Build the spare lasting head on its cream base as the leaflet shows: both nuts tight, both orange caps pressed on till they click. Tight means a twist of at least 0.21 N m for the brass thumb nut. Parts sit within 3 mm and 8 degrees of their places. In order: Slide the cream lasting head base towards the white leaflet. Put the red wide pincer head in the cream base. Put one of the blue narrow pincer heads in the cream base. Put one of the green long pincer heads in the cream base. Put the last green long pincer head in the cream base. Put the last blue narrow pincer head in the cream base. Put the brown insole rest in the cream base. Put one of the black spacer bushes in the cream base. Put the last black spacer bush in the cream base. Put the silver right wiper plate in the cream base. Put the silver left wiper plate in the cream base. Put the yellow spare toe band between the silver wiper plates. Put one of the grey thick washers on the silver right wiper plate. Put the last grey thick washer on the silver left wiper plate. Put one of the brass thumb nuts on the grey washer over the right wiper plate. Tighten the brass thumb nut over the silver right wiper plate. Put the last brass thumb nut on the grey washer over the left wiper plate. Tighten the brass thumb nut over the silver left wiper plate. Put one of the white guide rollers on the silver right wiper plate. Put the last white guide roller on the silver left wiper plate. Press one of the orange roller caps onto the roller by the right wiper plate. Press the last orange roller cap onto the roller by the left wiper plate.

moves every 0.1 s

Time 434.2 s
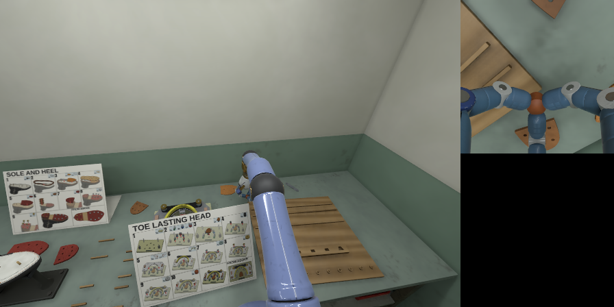C533 R522681420500600501455499589013t500485632i512507632m488507632e527593343

R452480478499495500500
R449488477499495500500
R448494477499494500500
R448497477500494500500
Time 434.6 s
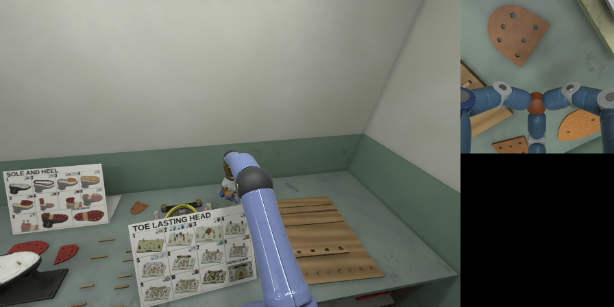C533 R501676411500600501448499585013t500485632i512507632m488507632e517582337

R448499476500494500500
R448500477499495500500
R447500477499495500500
R447500477500494500500
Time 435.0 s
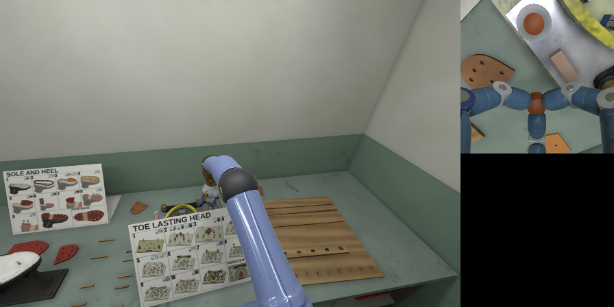C533 R479676401500600501441500581013t500485632i512507632m488507631e506579332

R448499476500494500500e472500487
R448500476499494500500
R448500477499494501500
R448500477500495501500m506495496
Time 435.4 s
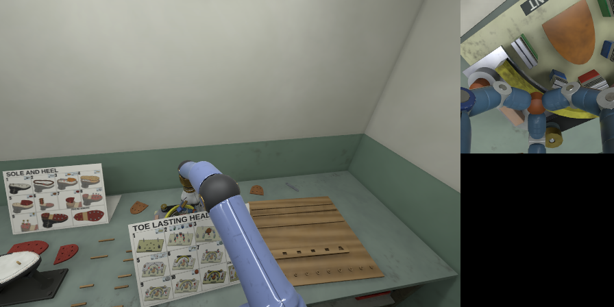C533 R458676391500600500435500576013t500485632i512507632m488507631e495580327

R448499477500495500500
R448500477500494500500
R451501478500494500500
R453501480500495501500
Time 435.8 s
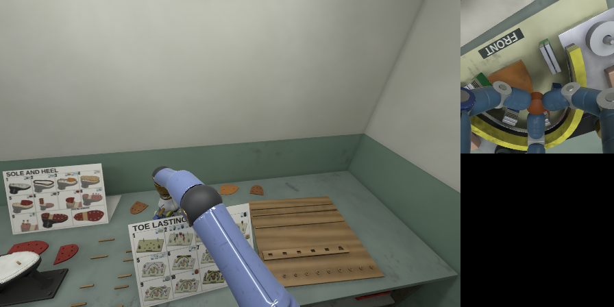C533 R436676382500600500429500570013t500485632i512507632m487506632e485584323

R455501480500495501500
R459502482500496501500
R467504485500497500500
R476505490500497500500
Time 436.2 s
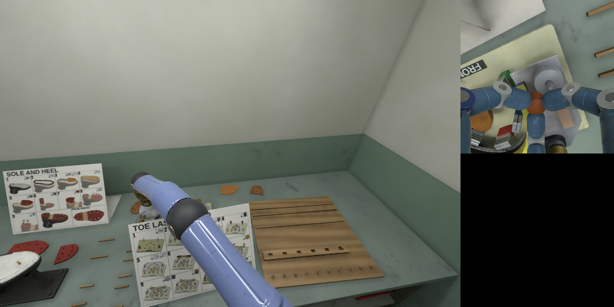C533 R421677375500600500425500566013t500485632i512507632m487506632e477593320

R487503495
R496501498
Ri493494494m507496495
hold
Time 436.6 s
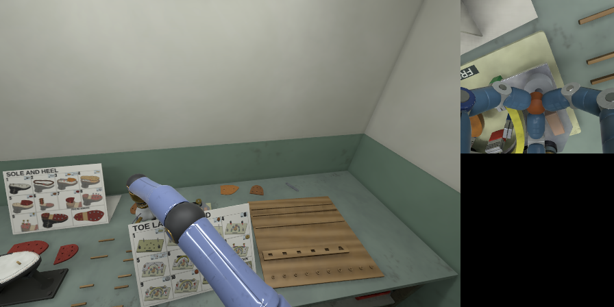C533 R419678374500600500424500565013t500484632i512507632m487506632e475596319

hold
R499501501
R498503502
R498505502
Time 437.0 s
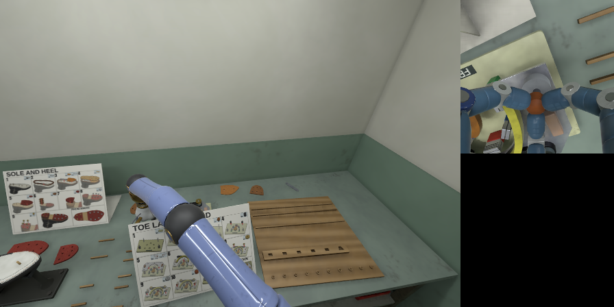C533 R418679375500600500424500565013t500484632i512507631m487506632e475597319

R499506501
R500505501
R500506500
R500506500
